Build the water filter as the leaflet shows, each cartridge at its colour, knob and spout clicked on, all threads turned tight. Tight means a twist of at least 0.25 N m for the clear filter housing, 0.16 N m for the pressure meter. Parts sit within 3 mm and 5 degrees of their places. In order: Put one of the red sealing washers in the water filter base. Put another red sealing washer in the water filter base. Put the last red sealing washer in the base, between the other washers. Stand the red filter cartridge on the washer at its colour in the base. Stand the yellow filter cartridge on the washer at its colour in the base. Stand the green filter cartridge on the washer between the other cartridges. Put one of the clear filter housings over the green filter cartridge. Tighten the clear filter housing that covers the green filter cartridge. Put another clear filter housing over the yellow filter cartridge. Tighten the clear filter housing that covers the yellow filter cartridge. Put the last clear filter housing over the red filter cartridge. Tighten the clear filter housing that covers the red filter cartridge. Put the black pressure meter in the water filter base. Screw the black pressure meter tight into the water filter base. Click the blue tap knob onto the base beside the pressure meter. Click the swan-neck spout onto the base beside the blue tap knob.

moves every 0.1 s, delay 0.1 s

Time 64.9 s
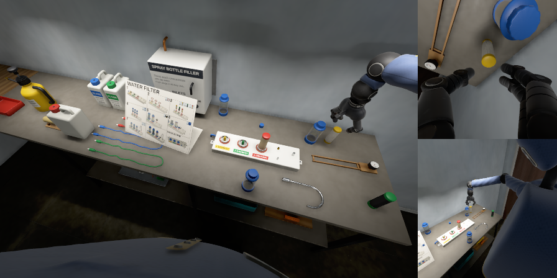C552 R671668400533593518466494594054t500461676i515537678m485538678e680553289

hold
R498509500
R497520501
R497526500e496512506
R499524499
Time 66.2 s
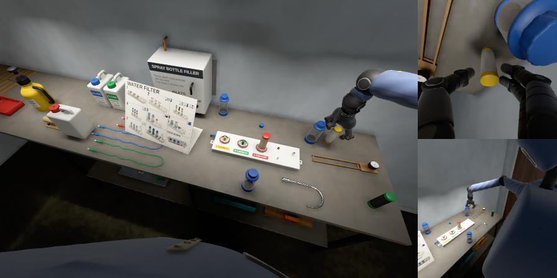C552 R670683400533593518466494594050t500463676i515536678m485535678e678559292

Rt500511500i500489500m500488500
Rt500501500i500500501m500499500
Rt500502499i500499500m500498499
Rt500505498i500497499m500496498
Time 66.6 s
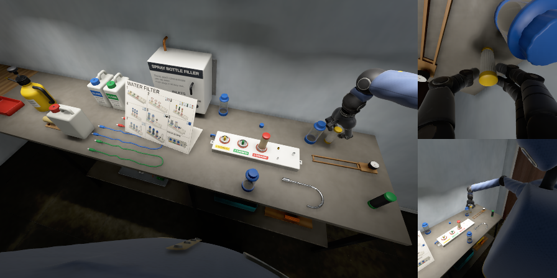C552 R671683400533593518466494594032t500472676i515527678m485526678e678559292

Rt500506498i500495498m500494498
Rt500506499
Ri500496499
hold
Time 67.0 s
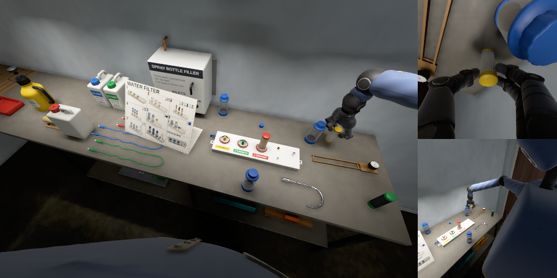C552 R671683400533593518466494594029t500473676i515525677m485525677e678559292

Rt500506498m500494499
hold
R499496499
R498483499
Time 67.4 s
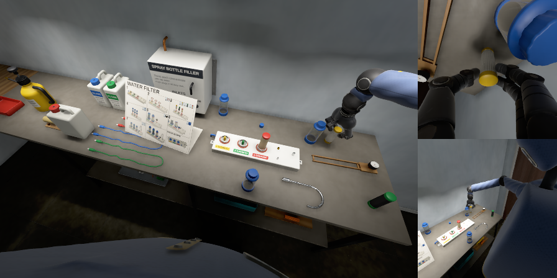C552 R671683400533593518466494594029t500474676i515525677m485525678e678559292

R498467499500499500500
R499454499499495501500
R499446499498491501500
R497444499498490501500
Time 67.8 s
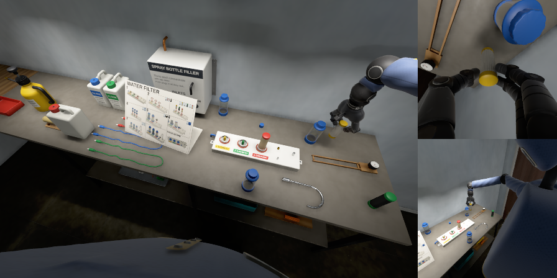C552 R671668400531593519462494592029t500474676i515525677m485525678e680554289

R494445499498489502500e505472490
R482450500498487502500e502473495
R469457500498486501500e499477499
R457472498498486501500e495475505
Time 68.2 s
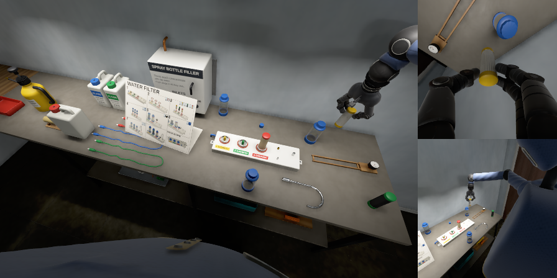C552 R665646401525594522445495584029t500474676i515525677m485525678e683542284

R450485498498487501500e492480511
R445492499499488501500e489479515
R445497498499489502500e489484515
R445499497499489501500e489493516
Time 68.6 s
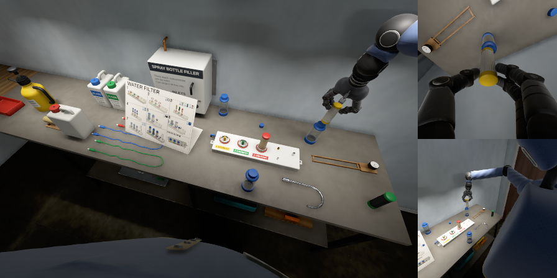C552 R644640400520595525430496571029t500474676i515525677m485525678e680531288

R445500497500489501500e489500517
R444499498500489501500e490501516
R445498498500489501500e488500518
R445499498500489501500e487501519
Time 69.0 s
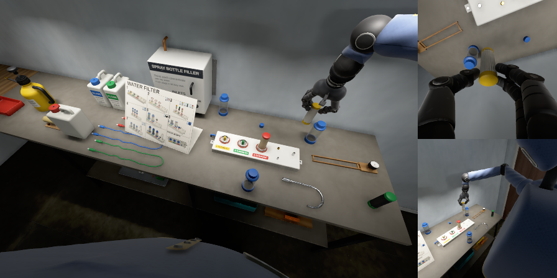C552 R620640399515595528419495559029t500474676i515525677m485525678e675528295

R445499498500489501500e486503520
R445499497500489501500e485502520
R445499497500489501500e483501521
R445498498501489501500e481501522
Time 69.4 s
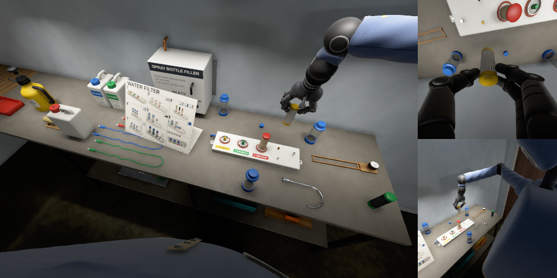C552 R599641398510595529412495546029t500474676i515525677m485525678e668528305

R445498498501489501500e482502521
R445499497501489500500e479503523
R445499497501489500500e478503523
R445499498501489500500e478503522
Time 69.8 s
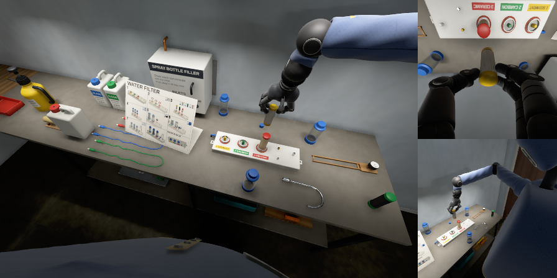C552 R572640398504595532405494529029t500474676i515525677m485525678e658527315

R445499498502489500500e475503523
R446499498502489500500e475503522
R446499497502489500500e475504521
R446504497502489500500e472507522
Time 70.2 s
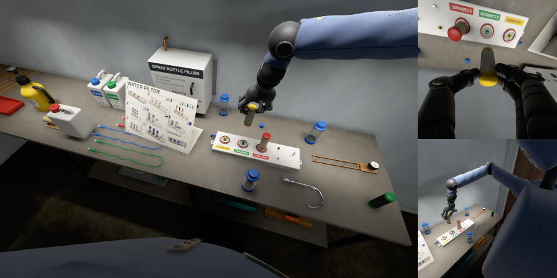C552 R549640397498594535401494512029t500474676i515525677m485525678e646527326

R449511498502490500500e472509521
R459518498501492500500
R471525498501494500500
R483530499501496501500e496537507
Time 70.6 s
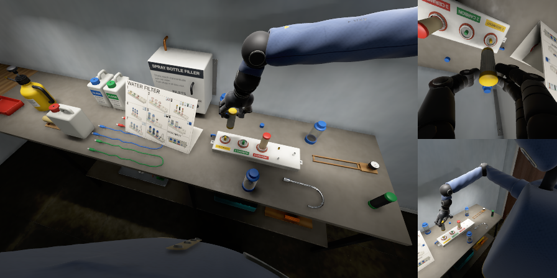C552 R530647396494593536400494499029t500474676i515525677m485525678e633530336

R491533499501498501500
R497533499
R498529499
R498517498
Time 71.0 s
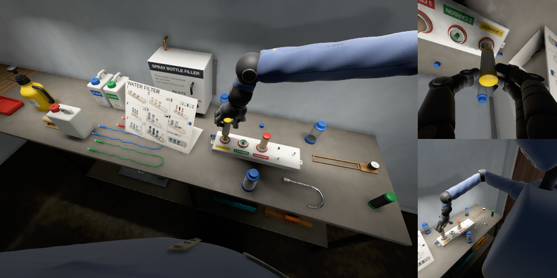C552 R526661396493593536400493496029t500474676i515525677m485525678e631544339

hold
hold
hold
hold
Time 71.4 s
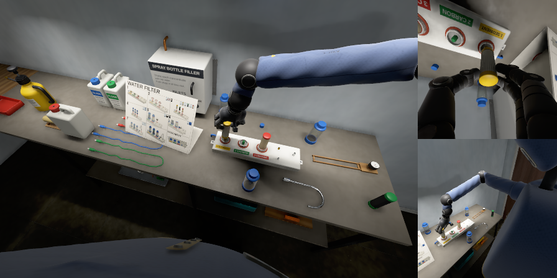C552 R526664396492593537400493496029t500474676i515525677m485525678e631547339

R499499500
hold
hold
hold
R498504501499500498500
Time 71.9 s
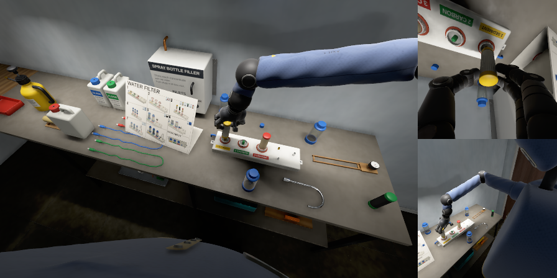C552 R526664396492593537400493496029t500474676i515525677m485525678e631547339

R498509503497500497500
R499512502498500497500
R500513501
R499515499e499511501
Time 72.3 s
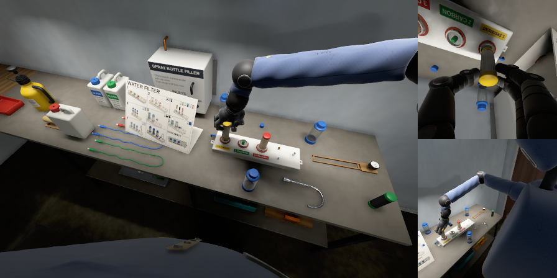C552 R526668397495594534400496496029t500474676i515525677m485525678e628549341

R499514499e500509501
R499508499
hold
hold
